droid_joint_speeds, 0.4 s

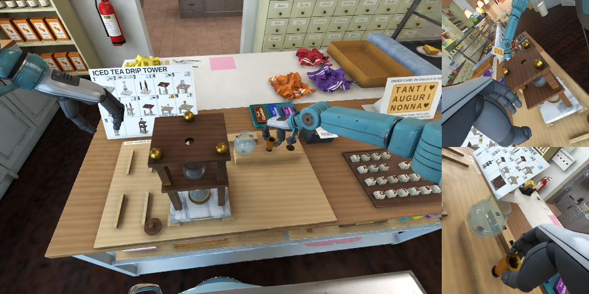R joints 70 39 -94 65 83 -29 -4, 591 -252 872, 0 0 -100, 86 50 0, 27, tips 15 27 124, 24 69 125, 6 69 124. L joints 94 60 -86 99 114 -65 -40, 466 231 1123, 0 0 -100, -26 97 0, 36, tips 16 -21 124, 24 -72 125, 6 -72 125. Torso joints 392. Base. Camera 118 -7 1443, 63 -6 -78, -10 -100 0

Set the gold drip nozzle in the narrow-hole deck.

[0.27, 0.20, 0.04, 0.39, -0.12, -0.29, 0.26, 0.88, 0.000, 0.011, -0.001, 0.000, -0.007, -0.001, 0.000, -0.009, -0.002, 0.00, 0.00, 0.00, 0.00, 0.00, 0.00, 0.00, 0.63, 0.000, 0.000, 0.000, 0.000, 0.000, 0.000, 0.000, 0.000, 0.000, 0.000, 0.000, 0.000, 0.000]
